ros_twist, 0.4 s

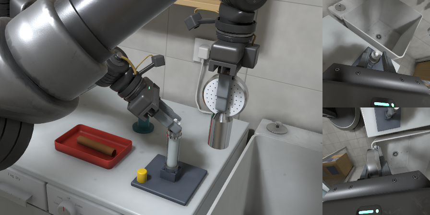R 486 -388 305, 0 0 -100, 99 13 0, 24. L 571 -246 168, 39 -66 -64, -86 -51 0, 35. Base. Camera -125 -603 608, 77 44 -46, 52 -85 6

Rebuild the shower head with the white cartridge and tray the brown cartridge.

right_twist: {linear: {x: 0.000, y: 0.000, z: 0.000}, angular: {x: 0.00, y: 0.00, z: 0.00}}
right_gripper: {position: 0.014}
left_twist: {linear: {x: -0.005, y: 0.006, z: -0.001}, angular: {x: 0.00, y: 0.00, z: 0.00}}
left_gripper: {position: 0.045}
cmd_vel: {linear: {x: 0.000, y: 0.000}, angular: {z: 0.000}}
